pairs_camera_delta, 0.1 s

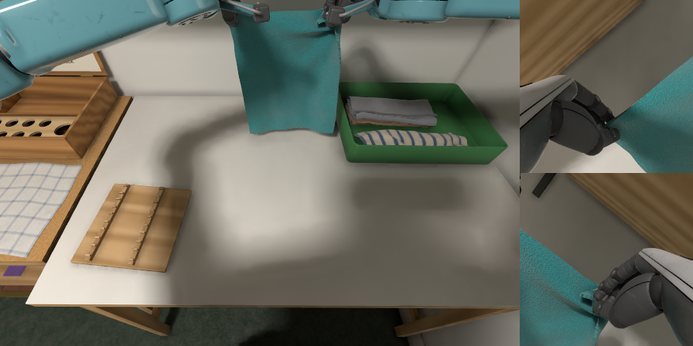R 139 -295 478, -14 9 99, -5 -100 8, 0, tips 16 42 123, 23 56 125, 4 56 125. L -50 -296 478, 11 9 99, -1 100 -9, 0, tips 16 -42 123, 21 -59 125, 4 -54 123. Base. Head 0 52. Camera 521, 0 -62 -78

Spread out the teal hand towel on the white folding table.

R: position x=+1 y=+0 z=+3 rotation rx=+0.5 ry=-1.5 rz=-1.9 thumb thumb_x=+2 thumb_y=+20 thumb_z=-9 index index_x=-3 index_y=-16 index_z=-7 middle middle_x=+1 middle_y=-7 middle_z=-4 | L: position x=-1 y=+0 z=+2 rotation rx=+0.7 ry=+0.0 rz=-0.1 grip=+1 thumb thumb_x=+2 thumb_y=-20 thumb_z=-9 index index_x=-1 index_y=+18 index_z=-7 middle middle_x=+0 middle_y=+4 middle_z=-2
